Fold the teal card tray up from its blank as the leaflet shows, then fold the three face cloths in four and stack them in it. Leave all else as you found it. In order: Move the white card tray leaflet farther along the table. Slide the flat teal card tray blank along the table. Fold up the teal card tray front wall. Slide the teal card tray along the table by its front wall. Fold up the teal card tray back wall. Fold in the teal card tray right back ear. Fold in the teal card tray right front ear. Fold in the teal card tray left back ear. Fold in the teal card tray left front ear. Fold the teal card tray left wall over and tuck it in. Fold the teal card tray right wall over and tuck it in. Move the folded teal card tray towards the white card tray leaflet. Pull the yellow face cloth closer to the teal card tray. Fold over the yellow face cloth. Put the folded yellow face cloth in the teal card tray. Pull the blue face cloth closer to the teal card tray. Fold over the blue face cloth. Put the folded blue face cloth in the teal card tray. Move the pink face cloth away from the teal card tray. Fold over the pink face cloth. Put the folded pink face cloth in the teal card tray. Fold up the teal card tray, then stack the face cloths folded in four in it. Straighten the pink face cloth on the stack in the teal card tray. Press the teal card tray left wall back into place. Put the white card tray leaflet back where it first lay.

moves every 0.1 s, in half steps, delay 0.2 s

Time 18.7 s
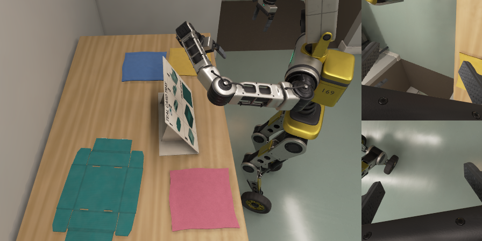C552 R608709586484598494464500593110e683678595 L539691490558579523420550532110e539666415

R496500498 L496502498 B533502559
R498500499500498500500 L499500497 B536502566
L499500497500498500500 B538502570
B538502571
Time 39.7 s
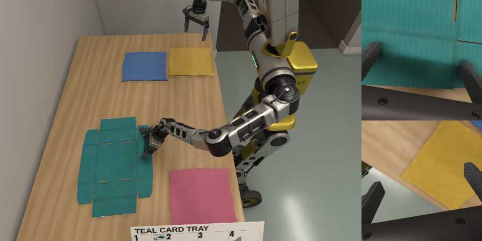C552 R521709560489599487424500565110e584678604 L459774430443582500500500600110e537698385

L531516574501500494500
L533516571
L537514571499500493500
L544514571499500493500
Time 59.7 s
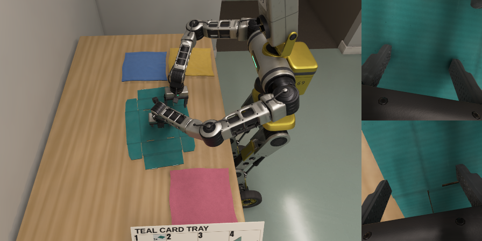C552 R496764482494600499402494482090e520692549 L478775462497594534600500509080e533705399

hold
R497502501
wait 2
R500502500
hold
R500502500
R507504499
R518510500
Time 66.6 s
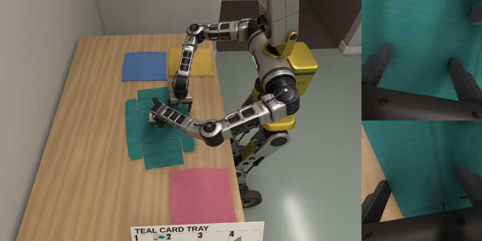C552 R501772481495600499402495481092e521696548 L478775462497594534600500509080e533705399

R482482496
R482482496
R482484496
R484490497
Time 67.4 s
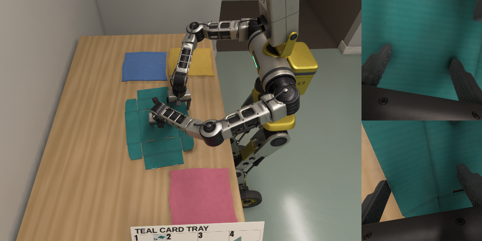C552 R499768481496600499402496481092e521694548 L478775462497594534600500509080e533705399

R476486495
R474486494
R472488493 L506530501
R471490495
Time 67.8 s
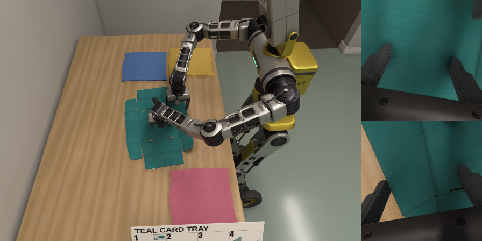C552 R498765481496600500402496481092e520693547 L477775462497594534600500509080e533705399

R469494494
R468496494
R465500495499502506507
R463504494
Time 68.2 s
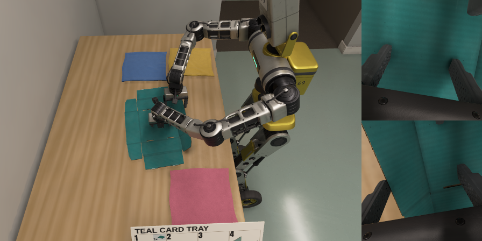C552 R495763480498600500402498481093e520692546 L477775462497594534600500509080e533705399

R461508493
R457512493
R455518492e500502491 L506532501
R457524493e500504491
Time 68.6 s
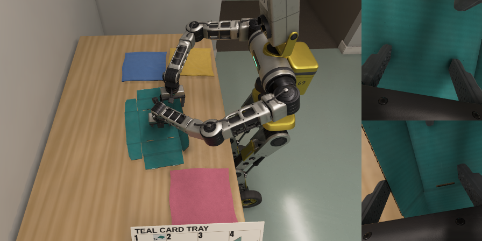C552 R491760479500600500402500480094e519691543 L477775462496594534600501509080e533705400

R457528493e499506488
R459532494
R461536495
R467538495
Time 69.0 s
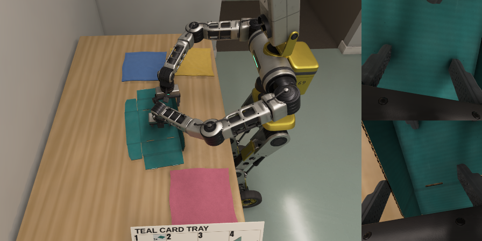C552 R485758478500600500402500480092e518690539 L477775462496594534600501509080e533705400

hold
hold
hold
hold
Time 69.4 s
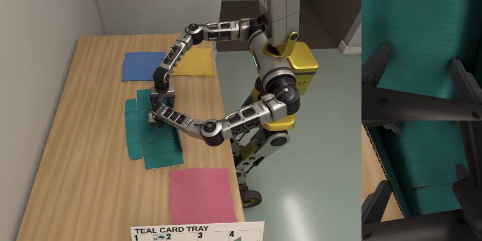C552 R480758477498600499402498481089e518690537 L477775462497594534600500509080e533705399

hold
R500530500
R502522501
R504514500
R506508501
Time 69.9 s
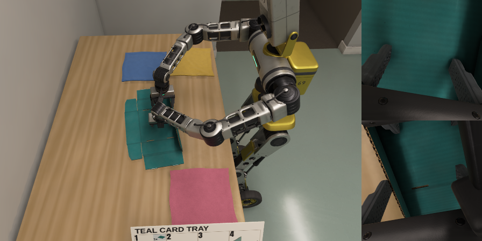C552 R480758477497600499402497481090e518690538 L477775462497594534600500509080e533705399

R510506502
R516504503
R522506504 L506530501
R529510505
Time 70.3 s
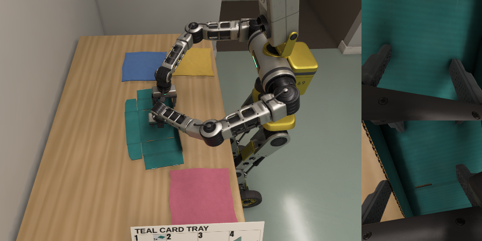C552 R483758478496600499402496481090e518690541 L477775462497594534600500509080e533705399

R531516504
R529518505
R517514501
R504510500
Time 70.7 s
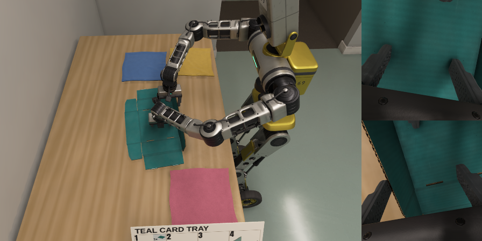C552 R490759479495600500402495481091e519690545 L477775462497594534600500509080e533705399

hold
hold
R498502499
R504498500
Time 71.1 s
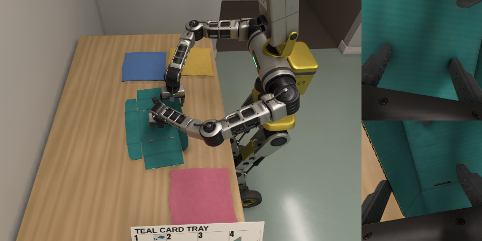C552 R492760480495600500402495481091e519690546 L477775462497594534600500509080e533705399

R514500502
R522504506e503496512
R514504502e501494507
R503502499
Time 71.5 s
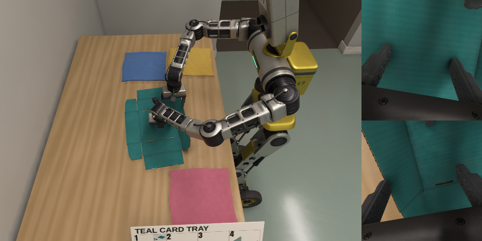C552 R494759480494600499402494481090e520690548 L477775462497594534600500509080e533705399

hold
hold
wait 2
R497504501
hold
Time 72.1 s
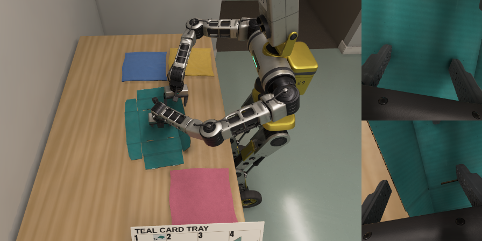C552 R496759480494600499402494481090e520689548 L477775462497594534600500509080e533705399

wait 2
L502508501500500500500
L504512500
L505506503
R498500499 L504498502
L502496501
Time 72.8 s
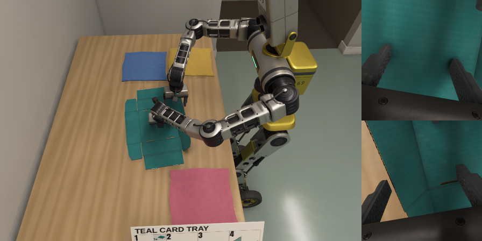C552 R495760480495600499402495481090e520690548 L478775462497594534600500509080e533705399

L498496499500500500500
hold
hold
R505502504 L496500494500498500460
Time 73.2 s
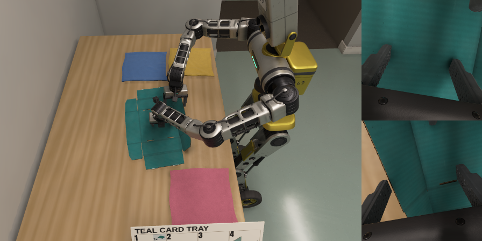C552 R495760480495600499402495481090e520690548 L478774462497594534600500509081e534705398

R508504511 L493500486500496500460
R509508518499498497500 L488500479500494500460
R508512519 L486500478500492500460
R506518512 L488500479500490500460
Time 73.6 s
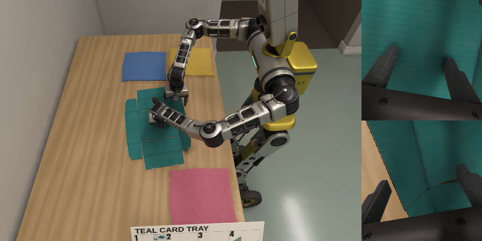C552 R496760482495600499402495481090e520690550 L477774460496594534599500511039e534705397

R500524504501500498500 L490502484500490500500
R497522501 L495504491500492500500
R496516498 L497506496
R496508498 L500504500499498502500
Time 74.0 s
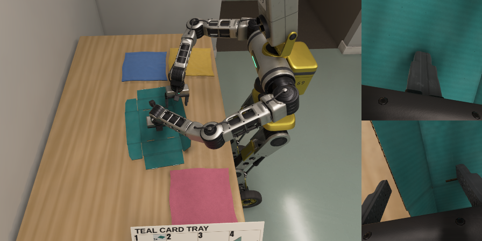C552 R497764484497600499402497481090e521692551 L475774456494594534598500518000e534705396

hold
hold
L500500500
hold
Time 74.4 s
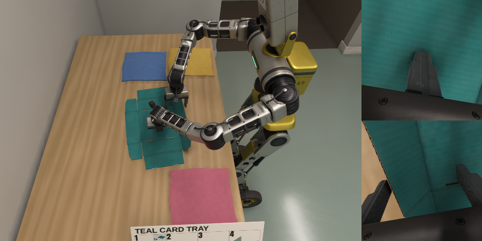C552 R496766484496600499402496480090e521693550 L475775456493594533598501519000e535705396

hold
R502498501
hold
hold
R500500500
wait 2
L500504500
L500510500
L500512500
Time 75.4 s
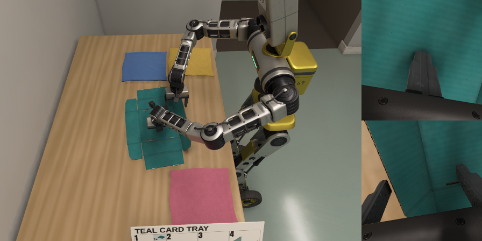C552 R497765484496600499402496481090e521693550 L475775456493594533598501519000e535705396

L500516500
L500520500
hold
hold
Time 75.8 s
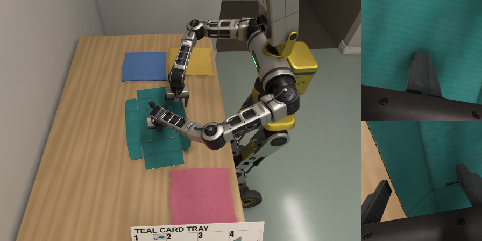C552 R497765484496600499402496481090e521693550 L475775456493594534598501519000e535705396

hold
R489500499 L500522500
R478498499
R475494497
R474488494
R472488493
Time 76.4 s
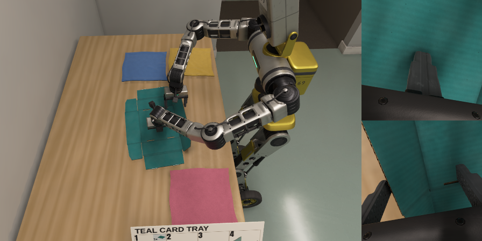C552 R495765484496600499402496481091e521692549 L475775456493594534598501519000e535705396

R471490495
R471492495
R471496495
R471498495
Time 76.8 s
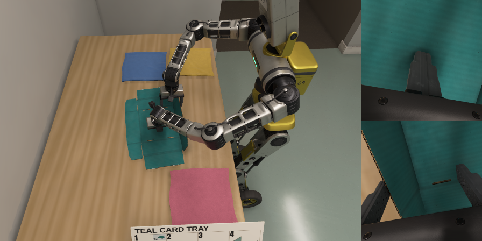C552 R489762482497600499402496481091e520691546 L475775456493594534598501519000e535705396

R471500495
R471502495
R473506496
R473508496
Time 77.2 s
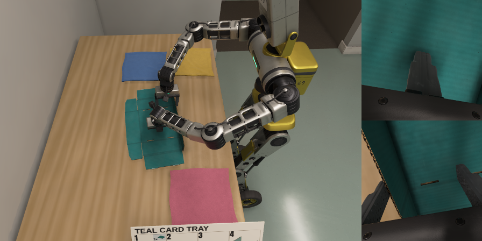C552 R484761481497600499402497480091e519691543 L475775456493594534598501519000e535705396

R473510496
R473512496
R476514495
R478516496
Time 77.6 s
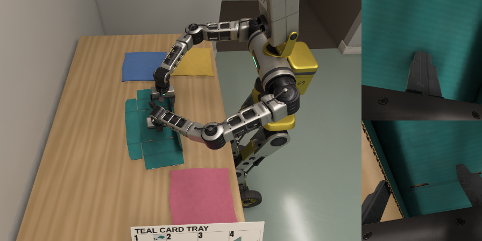C552 R478762480497600499402497480091e519692539 L474775456493594534598501519000e535705396

R478518496
R479520497
R484520497
R490516498
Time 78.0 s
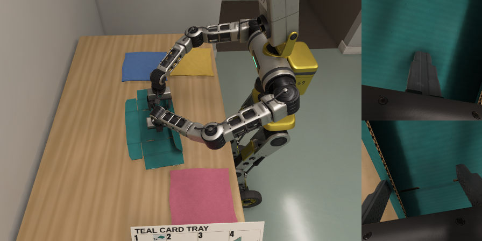C552 R474764479497600499402497481091e519694535 L474775456493594534598501519000e535705396

R494510499
Re498496499
hold
hold
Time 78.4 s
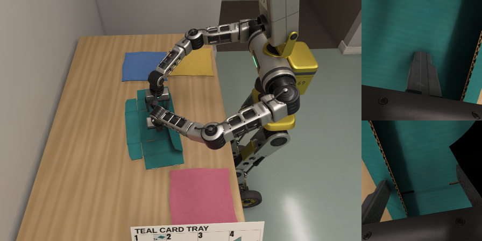C552 R473765479497600499402497480091e519694533 L474775456493594534598501519000e535705396

hold
R508496502
R521486503
R529484505
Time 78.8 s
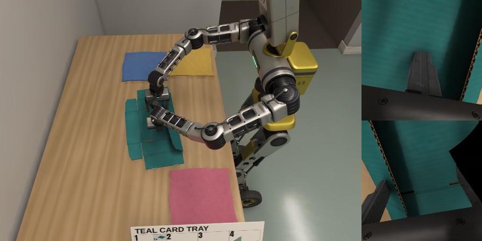C552 R473765479497600500402497481090e518693535 L474775456493594534598501519000e535705396

R532486506
R534492507
R534496507
R538502509
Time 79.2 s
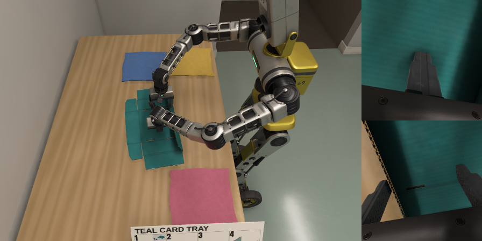C552 R480761480496600499402496481090e519691542 L474775456493594534598501519000e535705396

R540504508
R539504507e505496522
R532504506e503492517
R518502504
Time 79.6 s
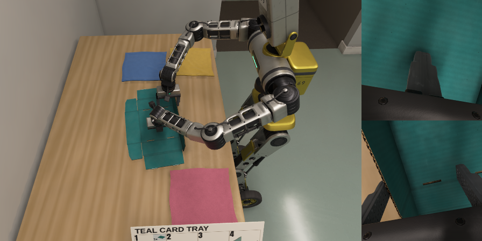C552 R489761482496600499402496481090e520691547 L474775456493594534598501519000e535705396

hold
hold
hold
hold
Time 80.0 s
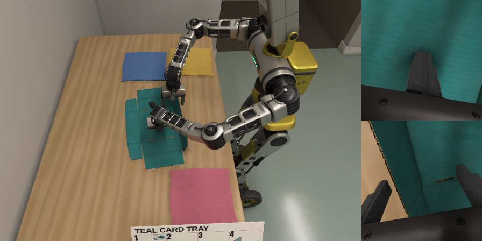C552 R492761483496600499402496481090e520690549 L474775456493594534598501519000e535705396

hold
R496504500
hold
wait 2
R492506498
